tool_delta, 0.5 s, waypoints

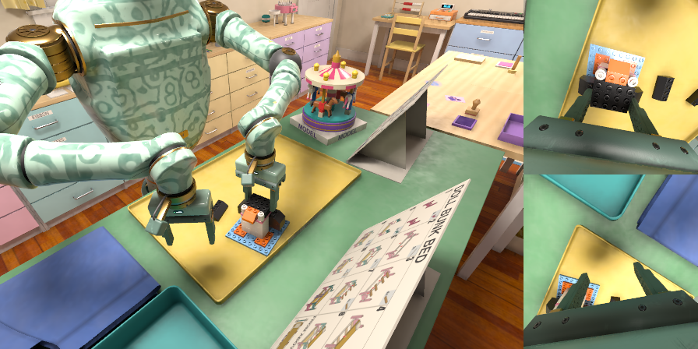R -160 482 392, 0 100 1, -100 0 -3, 79. L -10 498 522, -1 100 -1, -86 0 50, 63. Base. Camera 598, -1 62 78, 100 1 0

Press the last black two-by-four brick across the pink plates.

R489498506499500514500 L499500501499499500511 B500500500
